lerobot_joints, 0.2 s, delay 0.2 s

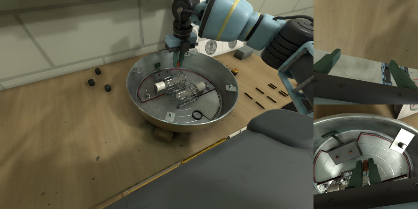R joints 120 45 -84 77 -91 96 -142, 601 -332 76, 0 0 -100, -11 -99 0, 14. L joints 42 101 3 128 109 -96 38, 342 412 149, 0 -1 -100, 0 -100 1, 110. Torso joints 377. Base. Head -26 52. Camera 193 -33 412, 56 -27 -78, -43 -90 0
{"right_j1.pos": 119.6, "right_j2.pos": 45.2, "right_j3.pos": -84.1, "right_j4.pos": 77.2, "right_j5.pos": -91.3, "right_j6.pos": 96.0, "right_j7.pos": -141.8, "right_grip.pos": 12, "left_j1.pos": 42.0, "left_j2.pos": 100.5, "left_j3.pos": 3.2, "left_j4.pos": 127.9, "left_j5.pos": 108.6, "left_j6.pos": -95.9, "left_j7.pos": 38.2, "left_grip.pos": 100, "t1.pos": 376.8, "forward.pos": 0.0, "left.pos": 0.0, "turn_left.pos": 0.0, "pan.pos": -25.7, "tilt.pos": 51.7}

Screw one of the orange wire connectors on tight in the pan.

{"right_j1.pos": 118.0, "right_j2.pos": 38.7, "right_j3.pos": -84.4, "right_j4.pos": 71.1, "right_j5.pos": -92.6, "right_j6.pos": 93.6, "right_j7.pos": -146.1, "right_grip.pos": 0, "left_j1.pos": 42.2, "left_j2.pos": 100.4, "left_j3.pos": 3.1, "left_j4.pos": 128.0, "left_j5.pos": 108.6, "left_j6.pos": -95.9, "left_j7.pos": 38.2, "left_grip.pos": 100, "t1.pos": 376.9, "forward.pos": 0.0, "left.pos": 0.0, "turn_left.pos": 0.0, "pan.pos": -25.6, "tilt.pos": 51.7}
